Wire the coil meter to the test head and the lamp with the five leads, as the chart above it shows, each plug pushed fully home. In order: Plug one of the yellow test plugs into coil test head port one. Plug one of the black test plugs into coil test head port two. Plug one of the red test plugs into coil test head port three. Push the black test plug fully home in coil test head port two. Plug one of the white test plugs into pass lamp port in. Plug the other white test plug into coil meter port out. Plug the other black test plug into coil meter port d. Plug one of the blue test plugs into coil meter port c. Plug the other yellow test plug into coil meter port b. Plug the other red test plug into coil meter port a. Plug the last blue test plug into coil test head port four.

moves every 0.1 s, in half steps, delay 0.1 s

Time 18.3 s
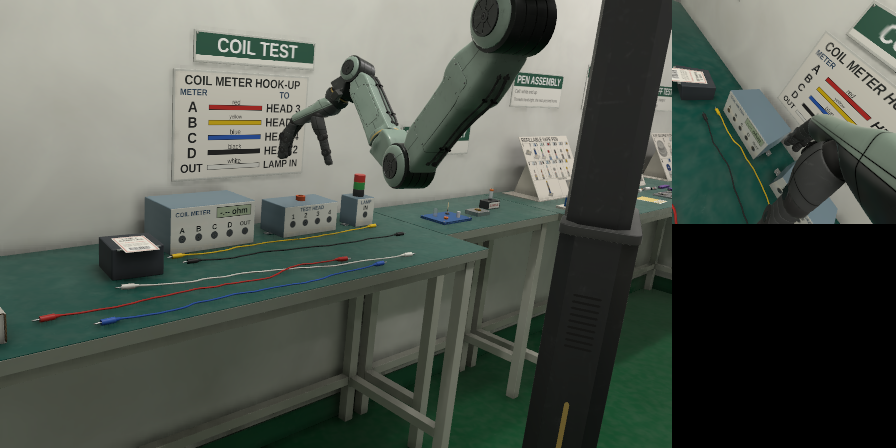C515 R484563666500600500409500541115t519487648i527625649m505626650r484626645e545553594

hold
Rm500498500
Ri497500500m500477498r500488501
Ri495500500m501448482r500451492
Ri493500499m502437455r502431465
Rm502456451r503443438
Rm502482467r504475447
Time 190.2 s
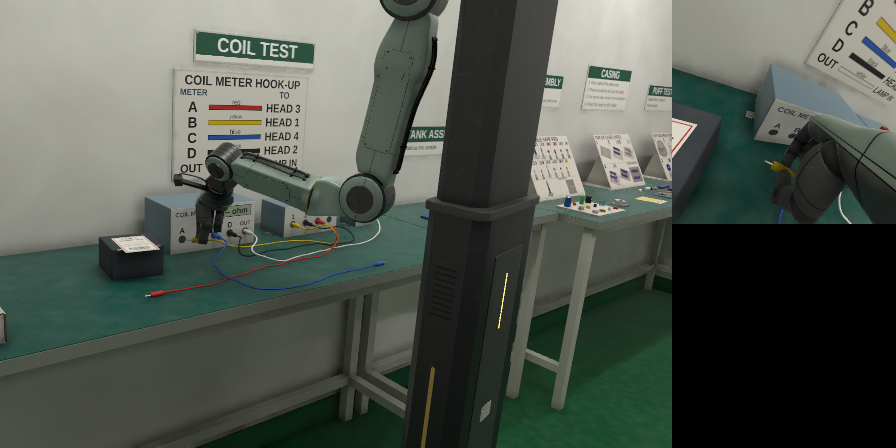C515 R425617624490599496480502598000t523543628i525566630m508554576r486552568e521566566

R514496498498536499500
R514498498498536499500
R517498498498534499500
R516496500498534499500
R514496498496536499500
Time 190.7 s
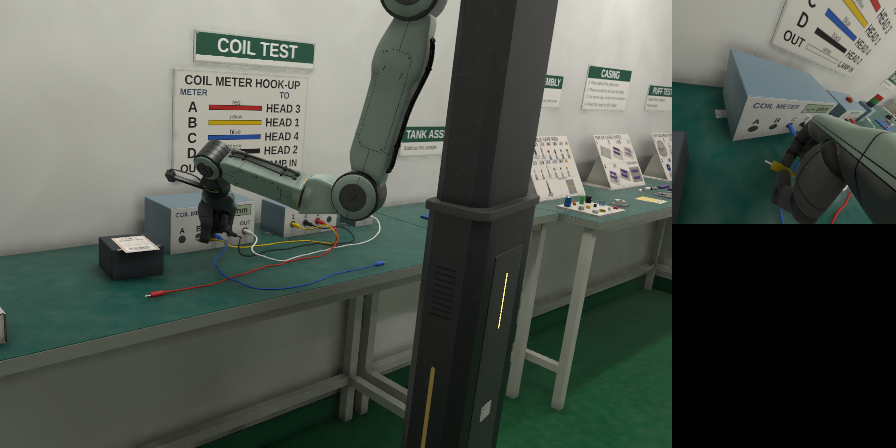C515 R429616624490599498514504599000t523543628i525566630m508554576r486552568e517566567

R514498498496536499500
R514498498498536499500
R514496498498536499500
R515496497498534499500
R514496498497534500500
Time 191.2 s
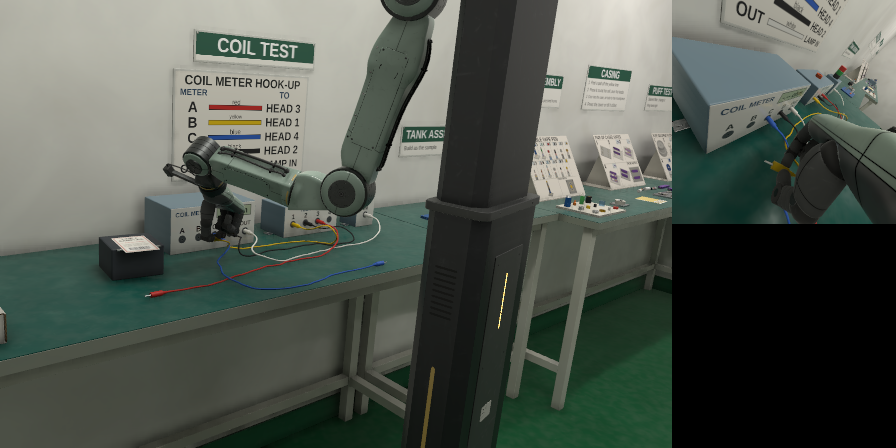C515 R433615623489599499547506588000t523543628i525566630m508554576r486552568e511564569

R516496500497536500500
R516498500497536500500
R513500500497534500500
R510504500498532499500
R505514507498526499500
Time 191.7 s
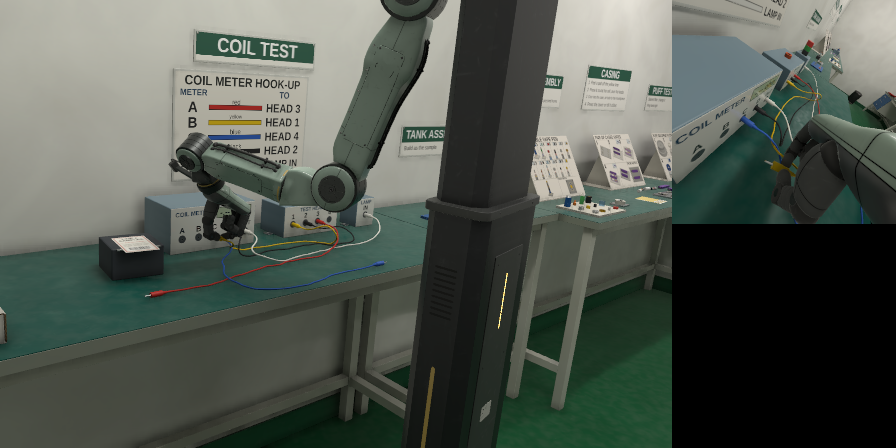C515 R437615623488599501573508568000t523543628i525566630m508554576r486552568e506563571

R498526512497520500500
R494528511
R494522508500504500500
R496514505
R497508503
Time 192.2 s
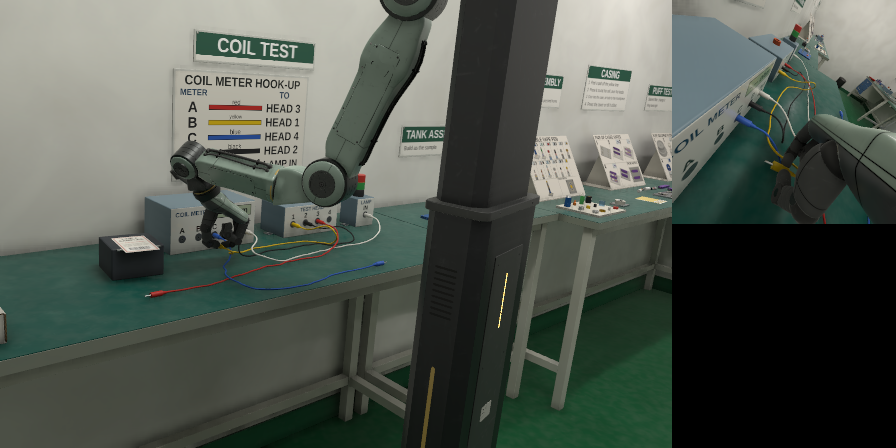C515 R436621626488599502581508558000t523543628i525566630m508554576r486552568e501561573

hold
R500500500
hold
Rt501515493i504484489
R499500502
R487500516
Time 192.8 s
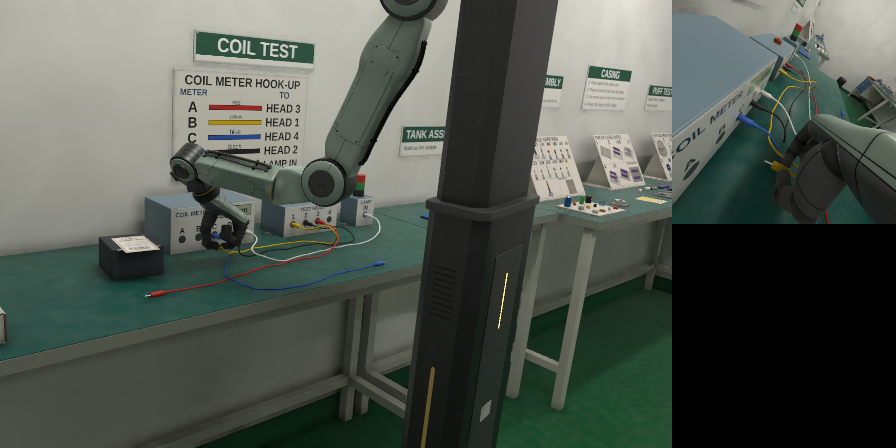C515 R436621626488599502581508558000t523543628i525566630m508554576r486552568e501561574

R476500530498500499500
R468498536
R468498536
R475498528500502500500
R485498519
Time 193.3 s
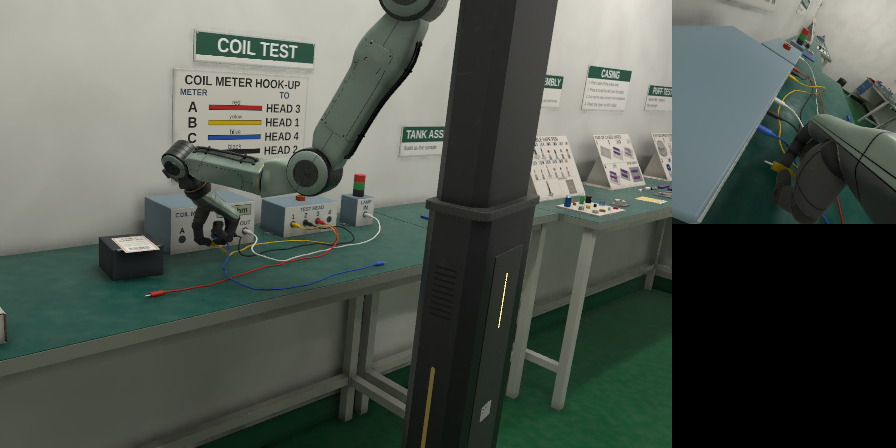C515 R429621634489599501581508558000t523543628i525566630m508554576r486552568e493557578

R491498511
R495500506
hold
hold
hold
R495500506
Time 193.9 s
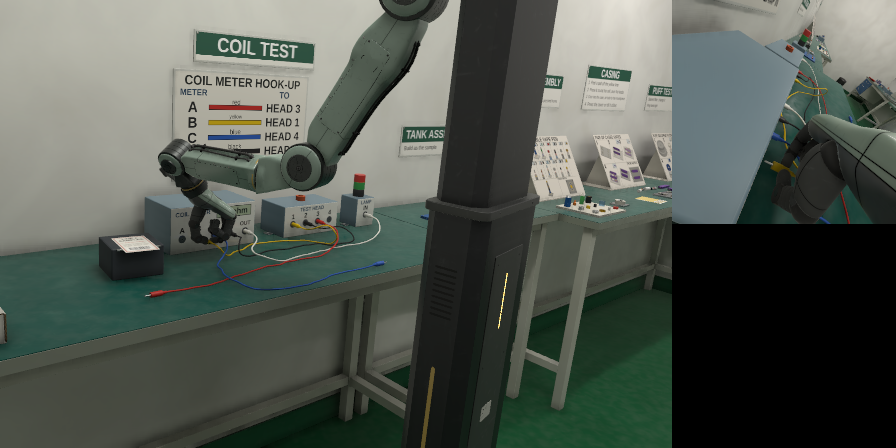C515 R427621636489599501582508557000t523543628i525566630m508554576r486552568e490555580

R489500514
R487500516
R491500511502502501500
R494498508
R495498506
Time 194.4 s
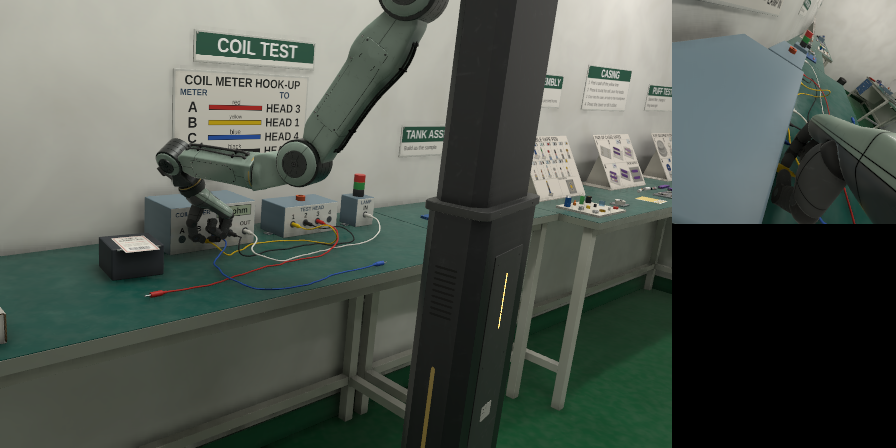C515 R425621639489599502582508557000t523543628i525566630m508554576r486552568e487553582

R495500506
R495500506
R492498507500498500500
R492498507500496500500
R492498507500496500500
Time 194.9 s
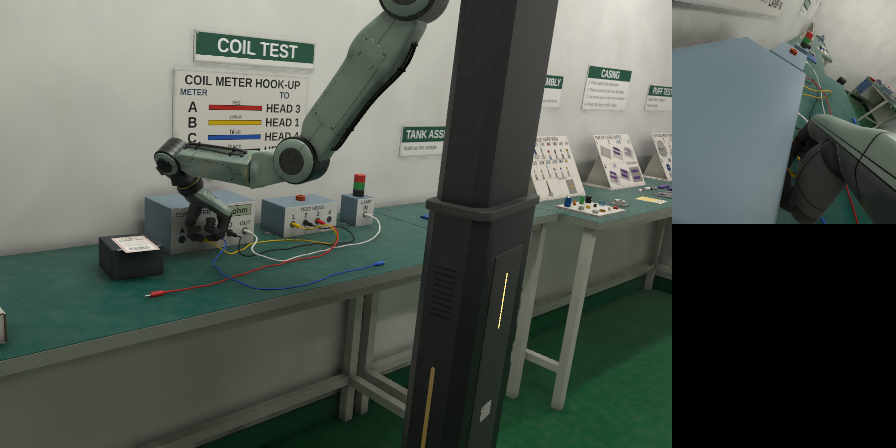C515 R424621640489599502582508557000t523543628i525566630m508554576r486552568e485552583

R491498508500496500500
R490498510502494501500
R491498508
R489498507500496500500
R488496508500496500500
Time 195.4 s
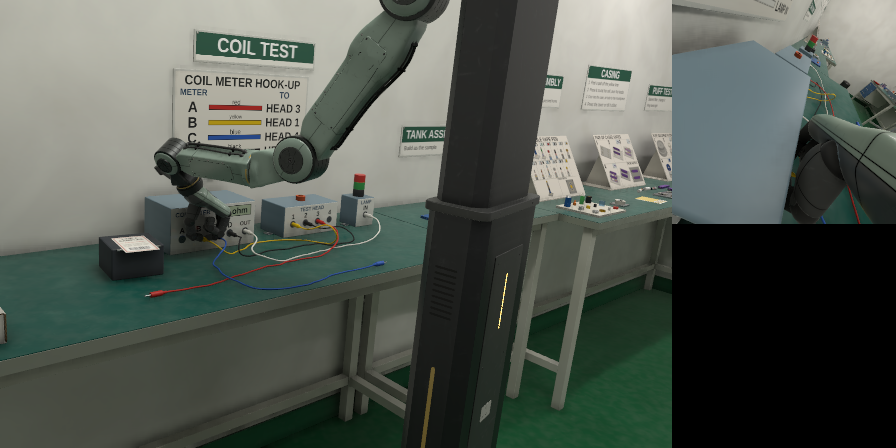C515 R423621642489599502580508560000t522543628i525566630m508554576r486552568e485552584

R485496509
R485496509
R485496509
R488496511
R488498511
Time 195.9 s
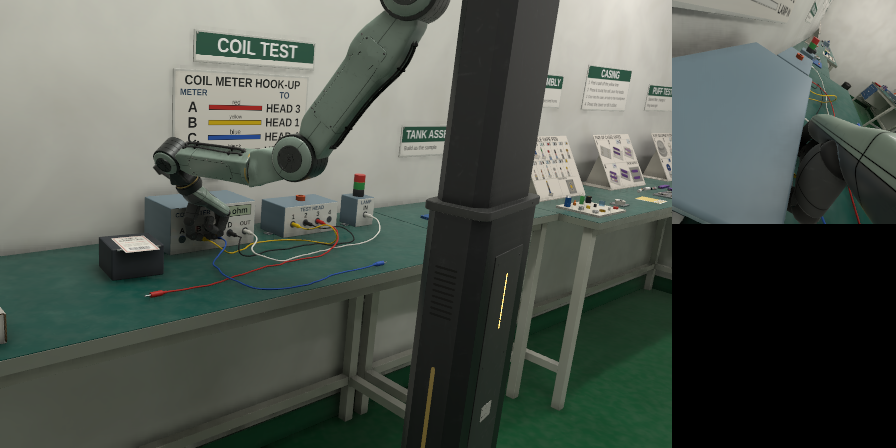C515 R422621642489599501579508561000t521544628i525567631m508554576r486552568e484551584

R490500512
R488500511499498502500
R487502510
R485500509
R484498507
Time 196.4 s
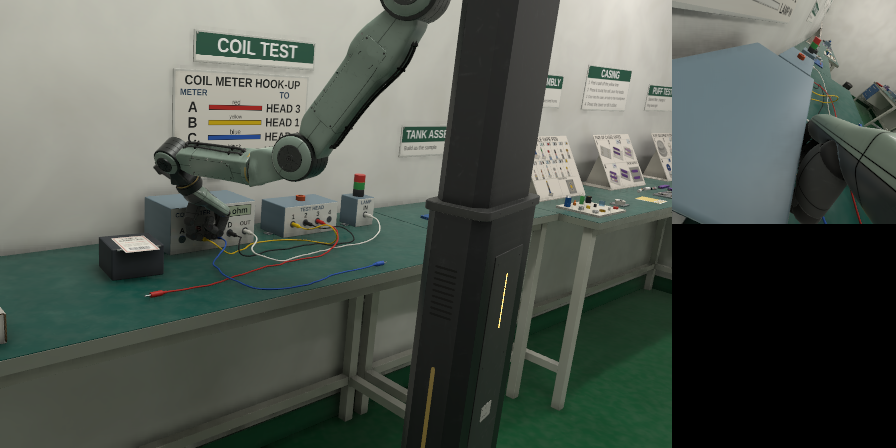C515 R422621643489599501579508561000t519544628i525567630m508554576r486552568e484551584

R488498506
R491498505
R496498502
R503500497
R505500494
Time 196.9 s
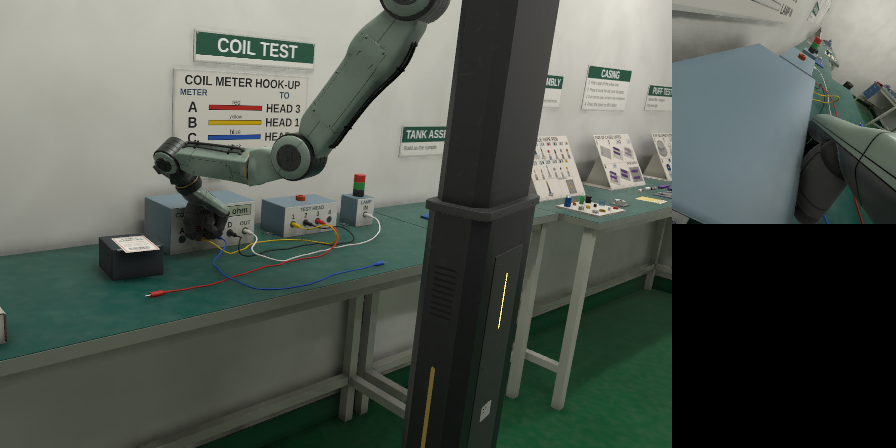C515 R421621643488599501579509561000t520544628i525567631m508554576r486552568e484551585

R506500492
R506500492
hold
hold
R502500501
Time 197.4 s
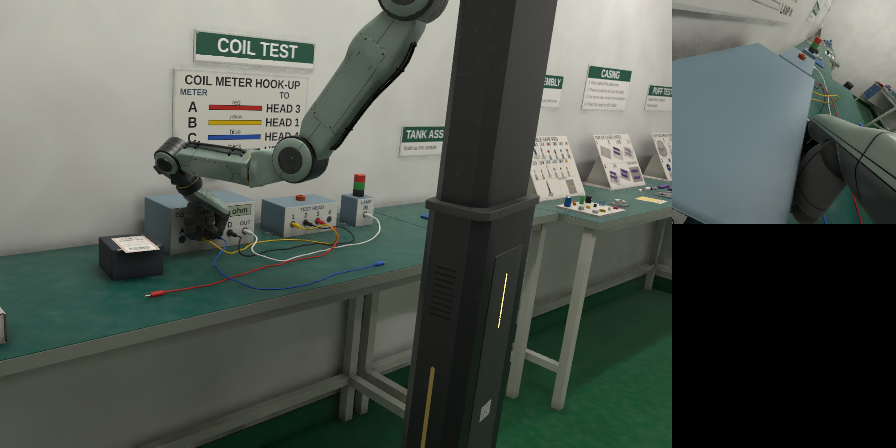C515 R422621643488599501578509561000t522544628i525566630m508554576r486552568e485552584

R496500505t502510496i503487492
Rt501504499i501495498
R499500502t501500500i500500499
R500502500t501499500i500501500
R503498497
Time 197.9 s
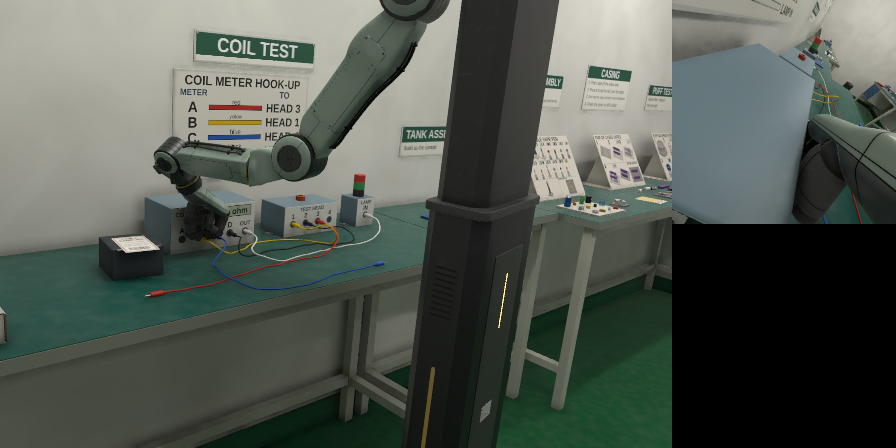C515 R422621643488599501578509561000t521543628i525567631m508554576r486552568e484551584

R507480488500498500500t501499500i500501500
R512462479500492500500t500499499
R512460463501482498500t500496499i499504499m500500501r500500501
R509472448503472500500t500493501i499508500m500499506r500498505
R502486443503464500500t501495501m500498509r501497508
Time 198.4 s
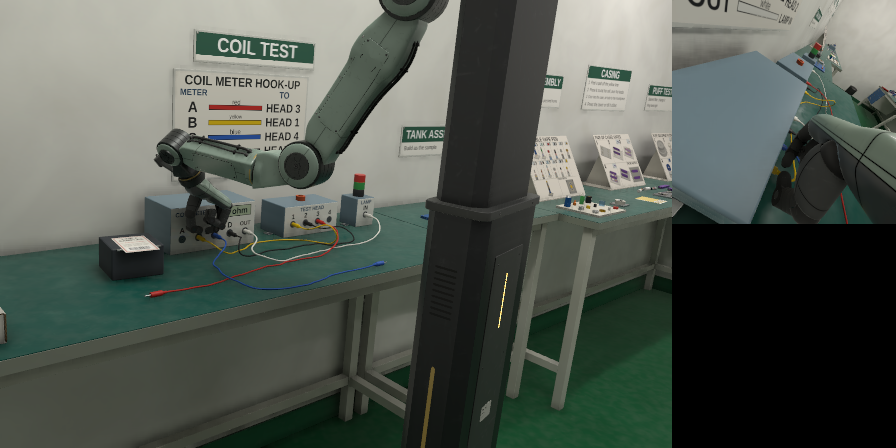C515 R424615638488599500574508567002t521540628i524570631m508554576r486552568e489555580

R500496443503462500500m500498509r501498508
R498500445503464500500m500500507r500499506
R498502445503464500500r500500504
R497502446502464501500
R497502446502464501500m500500501
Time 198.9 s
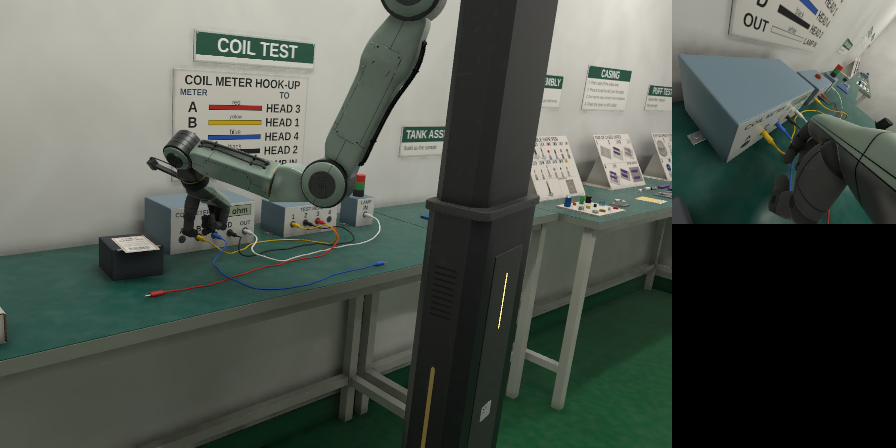C515 R424613623488599500547506588010t522535629i523577631m508552588r486548579e502562571

R497502446502462501500
R497504446502464501500
R497504446502464501500
R497502446500464503500
R497500446500464503500
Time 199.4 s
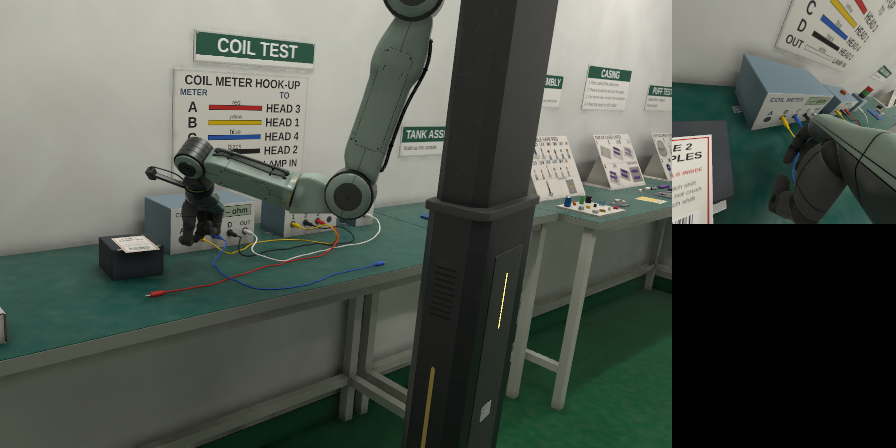C515 R423613608488599498514504599010t522535629i523577631m508552589r487549579e514565565

R497502446500464503500
R497502446500462503500
R497502446500462503500
R497502446500464503500
R496502445500464503500
